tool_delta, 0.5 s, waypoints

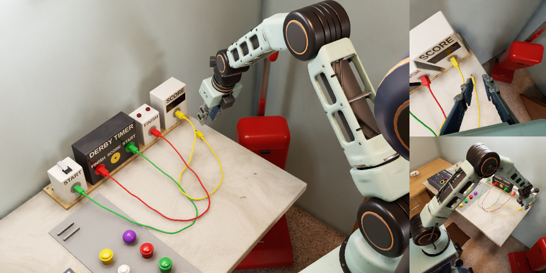R 10 954 1059, -21 93 30, 85 2 53, 28. Base. Camera 1035, 0 70 71, 100 0 0

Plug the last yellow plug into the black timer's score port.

R488489535499500498500 B500500500
